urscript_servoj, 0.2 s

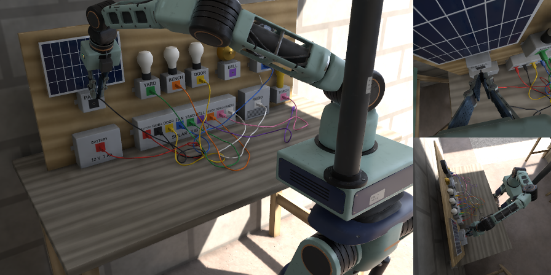R joints -70 60 -66 65 43 54 19, 644 397 271, 51 -1 -86, -2 -100 0, 11. Torso joints 406. Base. Camera -566 803 684, 75 -50 -43, -56 -83 -3
servoj([-1.2279, 1.0432, -1.1469, 1.1416, 0.7527, 0.9379, 0.3253])
rq_move(235)
set_torso([0.406])
set_base([0.000, 0.000, 0.0000])

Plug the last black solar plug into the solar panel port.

servoj([-1.2304, 1.0653, -1.1218, 1.1721, 0.7646, 0.8872, 0.3222])
rq_move(255)
